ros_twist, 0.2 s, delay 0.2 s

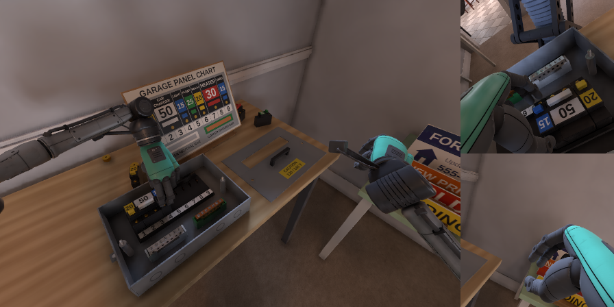R 470 -361 183, 53 -17 -83, 57 -66 50, 20, tips 15 29 124, 24 64 125, 6 65 126, -10 40 66, -21 39 60. L 469 167 83, -7 12 -99, 81 58 1, 58, tips 15 -10 124, 24 -83 125, 6 -83 125, -10 -41 65, -21 -39 59. Base. Camera 130 -5 533, 73 -5 -68, -6 -100 1

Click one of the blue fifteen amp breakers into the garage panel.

right_twist: {linear: {x: 0.000, y: 0.000, z: 0.000}, angular: {x: 0.00, y: 0.00, z: 0.00}}
right_gripper: {position: 0.020}
right_thumb: {thumb_x: 0.000, thumb_y: 0.000, thumb_z: 0.000}
right_index: {index_x: 0.000, index_y: 0.000, index_z: 0.000}
right_middle: {middle_x: 0.000, middle_y: 0.000, middle_z: 0.000}
right_ring: {ring_x: 0.000, ring_y: 0.000, ring_z: 0.000}
right_little: {little_x: 0.000, little_y: 0.000, little_z: 0.000}
left_twist: {linear: {x: 0.003, y: 0.001, z: 0.003}, angular: {x: -0.18, y: -0.11, z: 0.03}}
left_gripper: {position: 0.058}
left_thumb: {thumb_x: 0.000, thumb_y: 0.000, thumb_z: 0.000}
left_index: {index_x: 0.000, index_y: 0.000, index_z: 0.000}
left_middle: {middle_x: 0.000, middle_y: 0.000, middle_z: 0.000}
left_ring: {ring_x: 0.000, ring_y: 0.000, ring_z: 0.000}
left_little: {little_x: 0.000, little_y: 0.000, little_z: 0.000}
cmd_vel: {linear: {x: 0.000, y: 0.000}, angular: {z: 0.00}}
